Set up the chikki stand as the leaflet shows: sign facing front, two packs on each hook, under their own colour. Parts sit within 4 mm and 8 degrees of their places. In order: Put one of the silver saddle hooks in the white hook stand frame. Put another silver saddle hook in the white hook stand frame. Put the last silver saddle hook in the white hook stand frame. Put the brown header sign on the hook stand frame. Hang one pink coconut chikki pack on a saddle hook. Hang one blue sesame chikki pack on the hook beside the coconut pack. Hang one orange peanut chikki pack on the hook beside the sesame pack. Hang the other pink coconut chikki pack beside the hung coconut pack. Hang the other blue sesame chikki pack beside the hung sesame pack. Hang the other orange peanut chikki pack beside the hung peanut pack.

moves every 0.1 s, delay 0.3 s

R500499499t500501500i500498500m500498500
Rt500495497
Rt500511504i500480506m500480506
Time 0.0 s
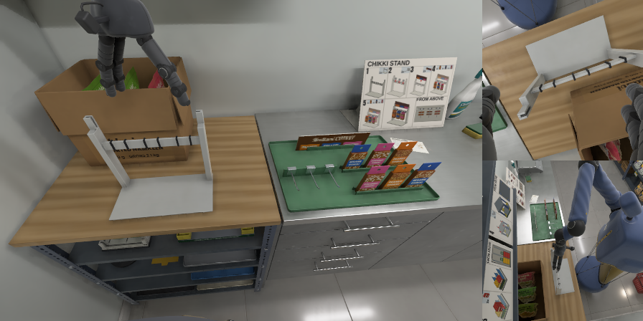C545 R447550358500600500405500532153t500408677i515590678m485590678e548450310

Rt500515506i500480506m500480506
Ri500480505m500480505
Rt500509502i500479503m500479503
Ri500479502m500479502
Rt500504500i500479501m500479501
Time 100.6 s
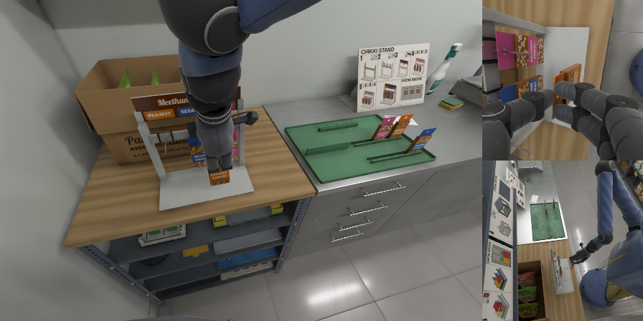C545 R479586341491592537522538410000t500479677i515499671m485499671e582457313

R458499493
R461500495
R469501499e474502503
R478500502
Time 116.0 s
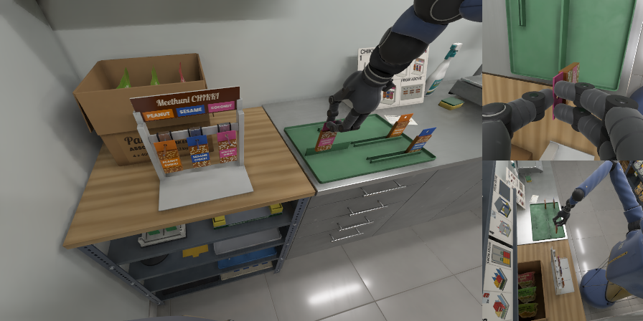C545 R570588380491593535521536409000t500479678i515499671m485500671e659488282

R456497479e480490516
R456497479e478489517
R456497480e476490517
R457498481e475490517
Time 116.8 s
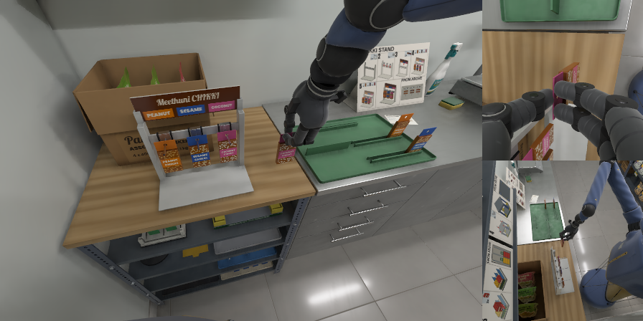C545 R531586362491593536521537409000t500479678i515499671m485500671e634474299

R460498483
R460498484
R461498485501500501500
R463498487e468492511
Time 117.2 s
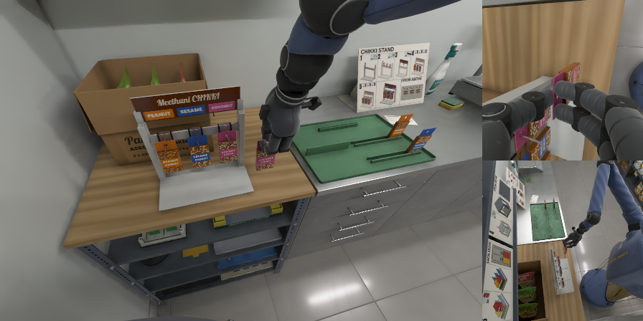C545 R514586355490593536520538410000t500479678i515499671m485500671e620469306

R470498492e473493508
R477499497
R487499499
hold
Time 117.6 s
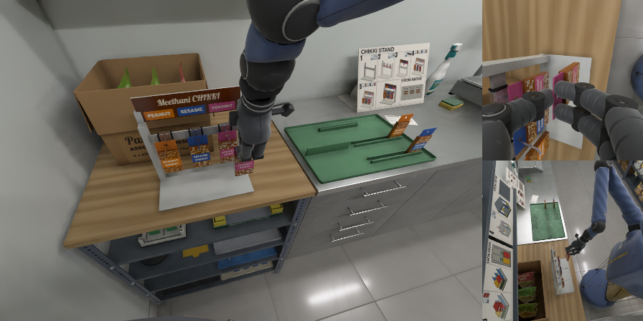C545 R499586350490592537520538410000t500479678i515499671m485500671e605464311

hold
hold
hold
hold
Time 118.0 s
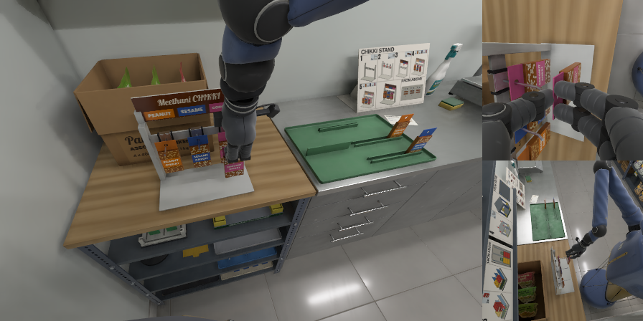C545 R495586349489592537520538410000t500479678i515499671m485500671e603464312

R498500500
R498501500
hold
hold
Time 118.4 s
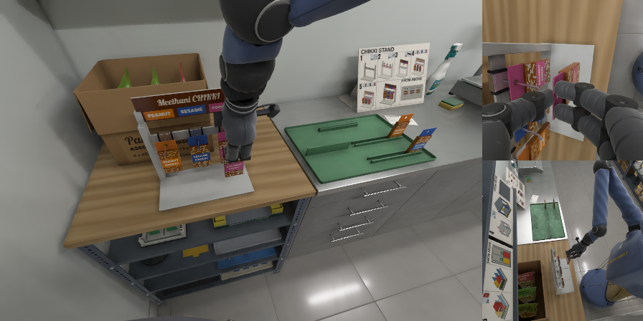C545 R495586349489592537520538410000t500479678i515499671m485500671e603464312

hold
R499498503501500500500
R499497508502500501500
R498498510
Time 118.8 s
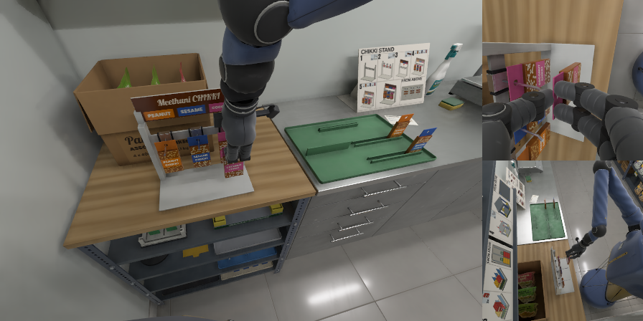C545 R494586350489592537520538410000t500479678i515499671m485500671e603465313

R496498509
R495500508
R496501507
R497502506
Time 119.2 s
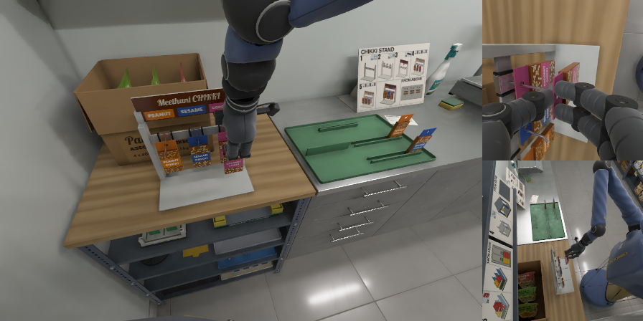C545 R494586353488592538519540410000t500479678i515499671m485500671e603466313

R497502506
R497502506
R496501507
R496500508
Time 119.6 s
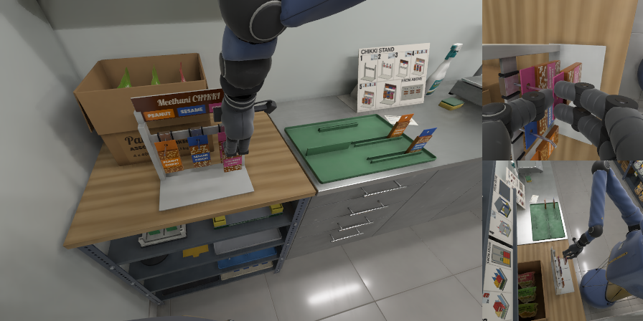C545 R493587356488592538519540410000t500479678i515499671m485500671e602467315

R496500509
R496500510
R496499510
R497498508499500500500
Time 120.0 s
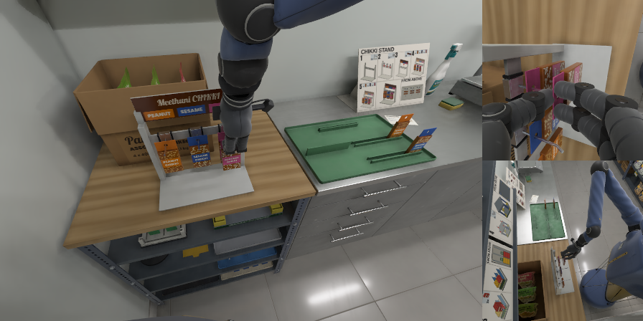C545 R492587360488592538519540410000t500479678i515499671m485500671e602469317

R497498505
hold
R498499500
hold
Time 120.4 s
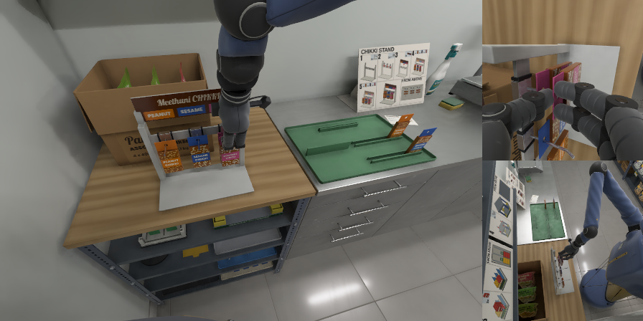C545 R491587364488592537519539410000t500479678i515499671m485500671e601470318

hold
hold
Rt500501498i500504502m500504502
Rt500499499i500506503m500506503
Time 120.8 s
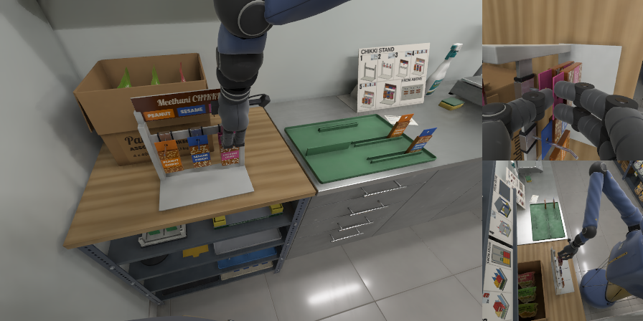C545 R491587364488592537519539410000t500479678i515499671m485500671e601470318

Ri500506503m500506503
Rt500500499i500506503m500505503
Ri500503502m500503502
Rt500501500
